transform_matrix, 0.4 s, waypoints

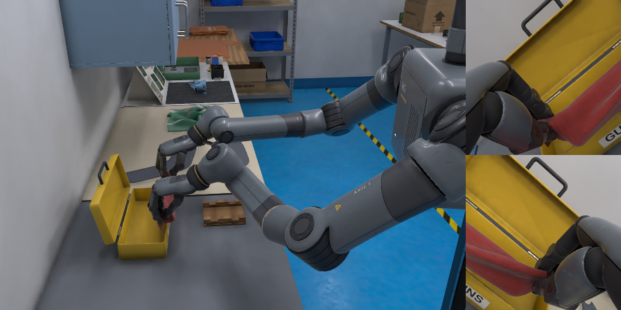R 716 -239 873, 27 10 -96, 90 32 28, 0, tips 16 40 123, 24 54 126, 6 45 123, -13 48 121. L 673 -55 868, 28 3 -96, -95 -10 -29, 0, tips 16 -38 124, 24 -53 126, 6 -50 125, -13 -48 121. Base. Camera 351 889 1495, 13 -89 -43, -99 -14 -1
right matrix: -0.333 0.905 0.265 0.716 0.943 0.318 0.100 -0.239 0.007 0.283 -0.959 0.873; gripper: 0.000; thumb: 0.016 0.040 0.123; index: 0.024 0.054 0.126; middle: 0.006 0.045 0.123; ring: -0.013 0.048 0.121
left matrix: 0.102 -0.953 0.284 0.673 -0.995 -0.097 0.031 -0.055 -0.002 -0.286 -0.958 0.868; gripper: 0.000; thumb: 0.016 -0.038 0.124; index: 0.024 -0.053 0.126; middle: 0.006 -0.050 0.125; ring: -0.013 -0.048 0.121
base: 0.000 0.000 0.000

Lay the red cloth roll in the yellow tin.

right matrix: -0.333 0.903 0.273 0.725 0.943 0.317 0.102 -0.239 0.005 0.291 -0.957 0.872; thumb: 0.022 0.074 0.104; index: 0.022 0.027 0.113; middle: 0.006 0.036 0.118
left matrix: 0.102 -0.951 0.293 0.683 -0.995 -0.099 0.024 -0.053 0.007 -0.294 -0.956 0.867; thumb: 0.023 -0.076 0.103; index: 0.022 -0.027 0.113; middle: 0.006 -0.040 0.119
